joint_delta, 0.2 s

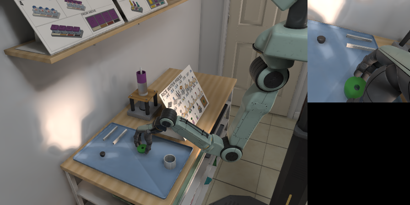R joints -31 9 120 -18 -93 46, 552 240 40, 8 25 -97, 96 -29 0, 51, tips 20 20 149, 30 90 150, 8 90 150, -13 48 75. Torso joints 555. Base. Camera -70 902 877, 53 -66 -53, -80 -59 -6

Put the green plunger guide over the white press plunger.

R506507506504490492485t501511499i499495499m500495499r500500497 B500500500
